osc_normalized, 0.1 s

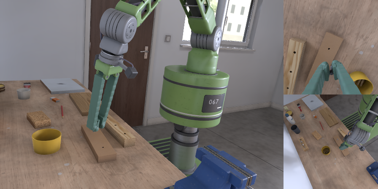R 272 -636 985, -23 -7 -97, 46 -89 -4, 7. Camera 926 -879 1296, -82 51 -28, 50 86 10

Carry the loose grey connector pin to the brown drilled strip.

[0.039, 0.024, -0.036, -0.033, 0.081, 0.037, 0.93]
